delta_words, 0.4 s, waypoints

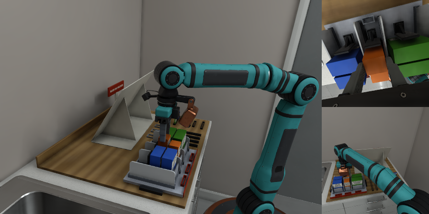R 40 402 762, 2 100 0, 29 0 96, 42. Base. Camera 554, 2 36 93, 100 -6 0

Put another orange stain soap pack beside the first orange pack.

R down 20 close 2 B500500500
